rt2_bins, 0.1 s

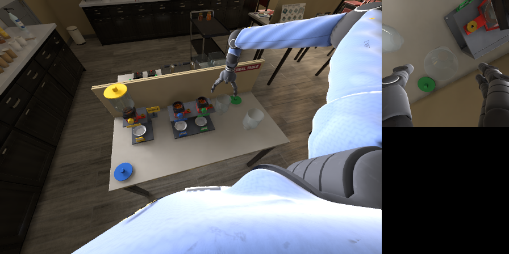R 805 -468 265, -1 0 -100, 58 81 0, 151, tips 0 -87 177, 15 86 178, -15 86 178. Base. Head -15 56. Camera 126 -27 930, 54 -14 -83, -26 -97 0

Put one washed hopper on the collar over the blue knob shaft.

0 130 122 118 128 128 128 4 128 128 128 128 128 128 128 128 128 128 128 128 128 128
